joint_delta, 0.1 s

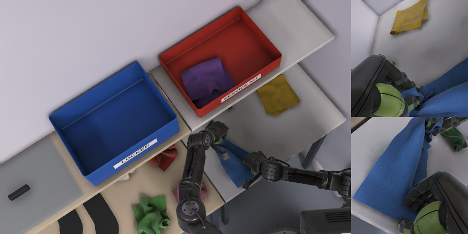R joints 18 16 -45 107 2 -88 47, 420 -72 18, -13 -1 -99, 99 -2 -13, 21, tips 15 29 124, 21 65 125, 4 65 125, -12 65 121, -28 67 109. L joints 76 8 -101 49 113 -41 -43, 585 -33 73, -1 0 -100, -34 94 0, 0, tips 16 -39 124, 23 -53 126, 4 -50 126, -13 -47 121, -28 -49 110. Torso joints 470. Base. Camera 51 321 1932, 36 -13 -92, -55 -83 -10

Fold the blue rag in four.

R500500500498500500500501t500500500i501500500m500500500r500500500l500500500 L485494507476500504485500t503470485i497520491m501508495r500500500l500500500 B500500500
